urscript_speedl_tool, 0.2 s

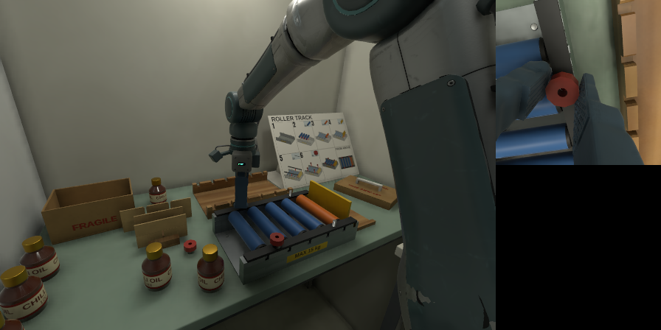R -10 302 547, -1 100 0, 1 0 100, 28. Base. Camera 377, 1 34 94, 100 -3 0

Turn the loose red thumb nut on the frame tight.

speedl(in_tool([-0.030, -0.008, 0.000, 0.00, -0.04, 2.23]), a=5)
rq_move(204)
set_base([0.000, 0.000, 0.00])
